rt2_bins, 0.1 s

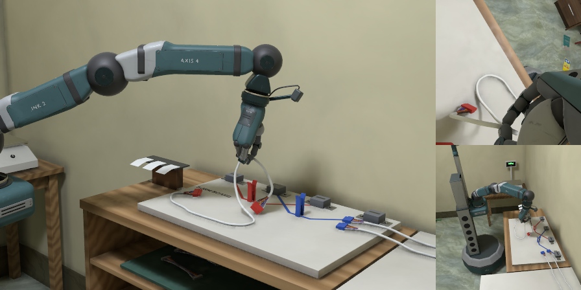R 406 -531 159, 50 16 -85, -86 12 -49, 0, tips 18 36 107, 19 51 109, 7 45 62. Base. Camera -754 -1106 505, 84 48 -24, 50 -86 2

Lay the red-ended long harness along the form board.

0 130 136 122 134 133 130 255 128 128 128 128 128 128 128 128 128 128 128 128
